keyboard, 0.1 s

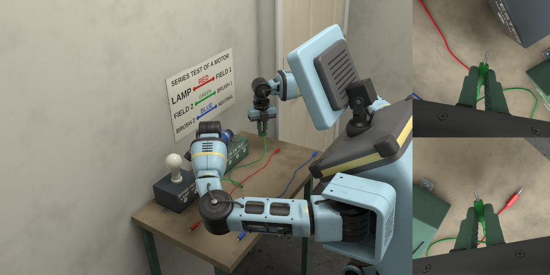R 168 782 1427, 0 100 1, 99 0 16, 11. L -44 781 1106, -1 100 9, -10 -9 99, 11. Base. Camera 872, -5 48 88, 100 10 0

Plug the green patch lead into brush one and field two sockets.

R> r1 s5 q5 x11 L> d11 r1 w13 i1 e5 x11
